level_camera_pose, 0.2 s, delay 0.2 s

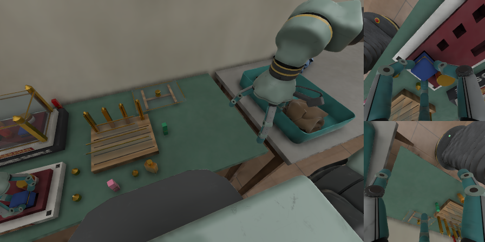R 224 360 302, 0 100 0, -94 0 -34, 142, tips 0 -82 147, 71 41 147, -71 41 147. L -511 541 117, 1 100 2, -100 1 -6, 44, tips 0 30 146, 27 -15 146, -26 -15 146. Base. Camera 634, 0 79 62, 100 0 0
R556590325500600500406500466142t500500500i500500500m500500500 L372635279501600502400501494044t500500500i500500500m500500500 B500500500

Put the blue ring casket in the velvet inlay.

L372637280501600502400501494030t500487495i482508493m519510492
